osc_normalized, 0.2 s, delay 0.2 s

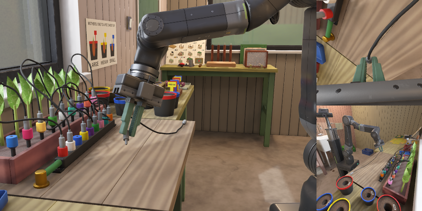R 575 20 99, 27 32 -91, -84 -39 -39, 11. Base. Camera 522 716 314, -2 -98 -22, -100 2 0

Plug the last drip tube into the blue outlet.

[0.113, -0.101, 0.034, -0.258, -0.121, 0.225, 1.00, 0.000, 0.000, 0.000]
